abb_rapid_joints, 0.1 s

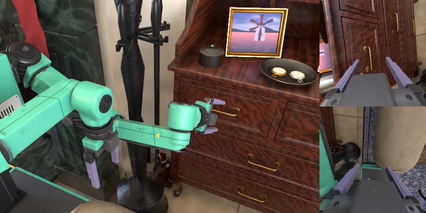R joints 97 7 -89 93 97 -91 87, 423 81 89, 0 0 -100, 0 -100 0, 80. L joints 54 1 -2 44 -55 -80 -8, 631 416 99, 26 82 -51, -1 -52 -85, 80. Torso joints 425. Camera 746 -284 648, -34 73 -60, 91 42 0
T_ROB_R: MoveAbsJ [97.4,6.5,-89.4,93.2,97.3,-91.0,86.7], vmax, fine, tool0;
T_ROB_R: g_MoveTo 80.0;
T_ROB_L: MoveAbsJ [54.4,0.6,-1.7,44.1,-55.2,-80.0,-7.6], vmax, fine, tool0;
T_ROB_L: g_MoveTo 80.0;
Set_torso [424.6];

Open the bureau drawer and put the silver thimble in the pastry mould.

T_ROB_R: MoveAbsJ [97.3,6.5,-89.5,93.1,97.3,-91.0,86.7], vmax, fine, tool0;
T_ROB_L: MoveAbsJ [54.5,1.2,-2.0,43.2,-55.3,-79.1,-7.0], vmax, fine, tool0;
T_ROB_L: g_MoveTo 40.0;
